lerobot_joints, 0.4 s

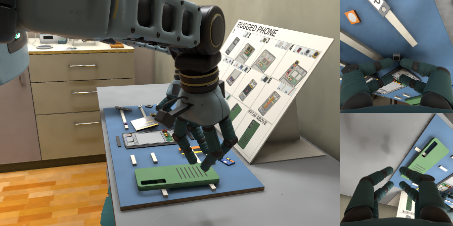R joints 114 73 -123 118 -91 67 103, 448 -291 115, 17 10 -98, -50 87 0, 12, tips 18 -14 131, 19 14 131, -19 14 131, -19 -14 131. L joints 67 22 -79 73 -96 84 4, 494 57 16, -18 -18 -97, 71 -70 0, 11, tips 19 14 109, 19 -13 109, -19 -13 109, -19 14 109. Torso joints 758. Base. Camera 264 -749 384, 23 90 -36, 97 -24 2
{"right_j1.pos": 114.3, "right_j2.pos": 73.3, "right_j3.pos": -123.1, "right_j4.pos": 118.0, "right_j5.pos": -91.2, "right_j6.pos": 67.2, "right_j7.pos": 103.4, "right_grip.pos": 11, "right_thumb_x.pos": 18.5, "right_thumb_y.pos": -13.9, "right_thumb_z.pos": 131.3, "right_index_x.pos": 18.6, "right_index_y.pos": 14.1, "right_index_z.pos": 131.1, "right_middle_x.pos": -18.6, "right_middle_y.pos": 14.0, "right_middle_z.pos": 130.9, "right_ring_x.pos": -18.6, "right_ring_y.pos": -14.1, "right_ring_z.pos": 131.1, "left_j1.pos": 66.7, "left_j2.pos": 21.7, "left_j3.pos": -79.2, "left_j4.pos": 72.6, "left_j5.pos": -96.4, "left_j6.pos": 84.0, "left_j7.pos": 3.6, "left_grip.pos": 10, "left_thumb_x.pos": 18.6, "left_thumb_y.pos": 13.9, "left_thumb_z.pos": 109.0, "left_index_x.pos": 18.6, "left_index_y.pos": -13.4, "left_index_z.pos": 109.0, "left_middle_x.pos": -18.6, "left_middle_y.pos": -13.4, "left_middle_z.pos": 109.1, "left_ring_x.pos": -18.6, "left_ring_y.pos": 13.6, "left_ring_z.pos": 109.0, "t1.pos": 758.0, "forward.pos": 0.0, "left.pos": 0.0, "turn_left.pos": 0.0}

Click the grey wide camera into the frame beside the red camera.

{"right_j1.pos": 114.3, "right_j2.pos": 73.3, "right_j3.pos": -123.1, "right_j4.pos": 118.0, "right_j5.pos": -91.2, "right_j6.pos": 67.2, "right_j7.pos": 103.4, "right_grip.pos": 10, "right_thumb_x.pos": 18.4, "right_thumb_y.pos": -13.2, "right_thumb_z.pos": 131.7, "right_index_x.pos": 18.6, "right_index_y.pos": 13.4, "right_index_z.pos": 131.0, "right_middle_x.pos": -18.6, "right_middle_y.pos": 13.9, "right_middle_z.pos": 131.0, "right_ring_x.pos": -18.6, "right_ring_y.pos": -14.0, "right_ring_z.pos": 131.2, "left_j1.pos": 66.4, "left_j2.pos": 21.5, "left_j3.pos": -79.4, "left_j4.pos": 72.3, "left_j5.pos": -96.6, "left_j6.pos": 83.6, "left_j7.pos": 3.4, "left_grip.pos": 10, "left_thumb_x.pos": 18.6, "left_thumb_y.pos": 14.0, "left_thumb_z.pos": 109.0, "left_index_x.pos": 18.6, "left_index_y.pos": -13.5, "left_index_z.pos": 108.9, "left_middle_x.pos": -18.6, "left_middle_y.pos": -13.4, "left_middle_z.pos": 109.3, "left_ring_x.pos": -18.6, "left_ring_y.pos": 13.8, "left_ring_z.pos": 109.1, "t1.pos": 758.0, "forward.pos": -0.1, "left.pos": 0.1, "turn_left.pos": 0.0}
